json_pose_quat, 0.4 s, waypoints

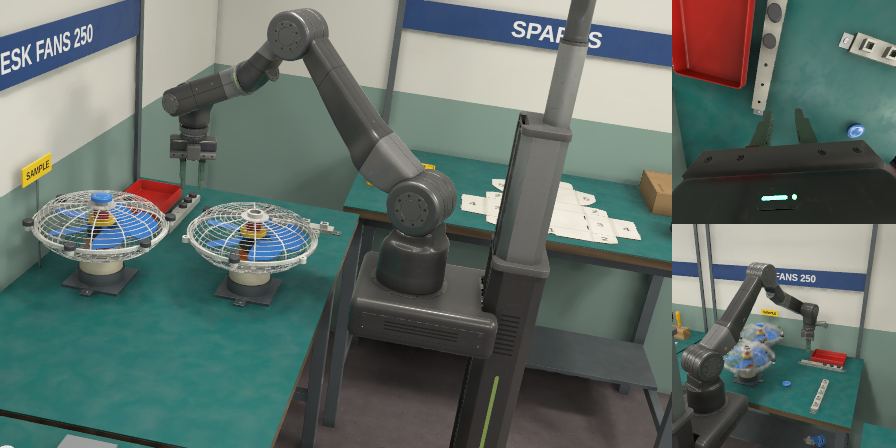R 632 -261 123, -1 0 -100, -94 -33 1, 30. Base. Camera 60 1593 865, 10 -92 -39, -98 -15 12
{"arm": {"position": [0.632, -0.261, 0.123], "rotation": [0.002, 0.816, -0.578, -0.002], "gripper": 0.030}, "base": [0.000, 0.000, 0.000]}

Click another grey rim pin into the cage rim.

{"arm": {"position": [0.680, -0.352, 0.076], "rotation": [0.002, 0.704, -0.710, 0.001]}}
